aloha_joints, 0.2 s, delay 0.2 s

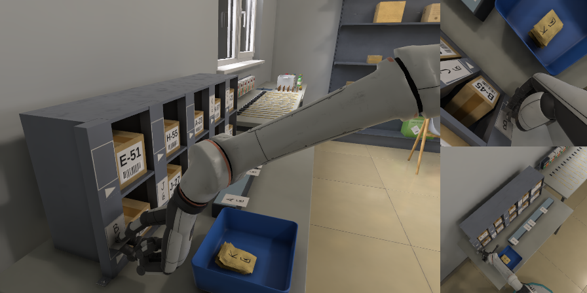R joints -7 17 104 8 32 145, 761 118 88, 87 35 -34, -31 -14 -94, 0, tips 21 55 176, 33 74 178, 9 75 178, -14 57 91, -30 55 83. Torso joints 328. Base. Camera 357 410 485, 48 -80 -36, -85 -52 1
[-0.129, 0.301, 1.815, 0.141, 0.551, 2.523, 0.00, 0.021, 0.055, 0.176, 0.033, 0.074, 0.178, 0.009, 0.075, 0.178, -0.014, 0.057, 0.091, -0.030, 0.055, 0.083, 0.328, 0.000, 0.000, 0.000]

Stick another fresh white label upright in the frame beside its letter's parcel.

[-0.130, 0.313, 1.796, 0.133, 0.559, 2.528, 0.00, 0.022, 0.055, 0.176, 0.034, 0.074, 0.178, 0.008, 0.075, 0.178, -0.014, 0.057, 0.091, -0.030, 0.055, 0.083, 0.328, 0.000, 0.000, 0.000]
